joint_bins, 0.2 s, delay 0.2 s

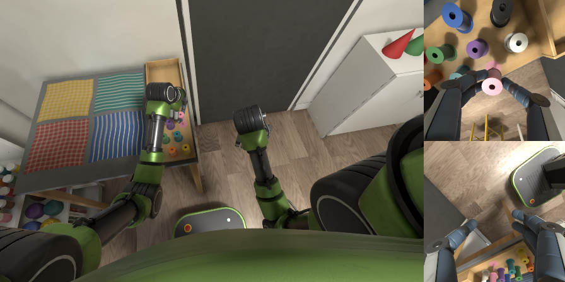R joints -11 -9 134 -25 -93 -148, 418 -202 133, 0 0 -100, -87 50 0, 60, tips 0 -39 145, 12 38 146, -12 38 146. L joints -17 17 95 12 -74 162, 595 38 89, 0 0 -100, 81 -59 0, 21, tips 0 19 144, 12 -19 147, -12 -21 146. Torso joints 603. Base. Camera 94 -12 808, 43 -8 -90, -18 -98 0

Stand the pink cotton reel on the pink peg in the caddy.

128 128 128 128 128 128 122 128 128 128 128 128 128 128 128 128 128 127 127 128 130 127 13 128 128 128 128 128 128 128 128 128 128 128 128 128
